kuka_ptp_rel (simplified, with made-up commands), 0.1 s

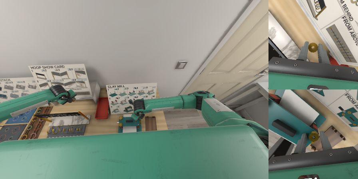R joints 49 28 -95 115 -133 85 44, 358 -48 122, 0 0 -100, 72 -69 0, 36. L joints 54 73 -85 107 -132 62 93, 517 486 183, 27 21 -94, 71 -71 4, 26. Torso joints 908. Base. Camera 127 -2 839, 58 -4 -82, -6 -100 0

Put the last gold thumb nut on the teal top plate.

R: PTP_REL {A1 2.20, A2 -0.45, A3 -2.51, A4 -0.17, A5 0.96, A6 -1.41, A7 -10.84}
L: GRIP(0.0)
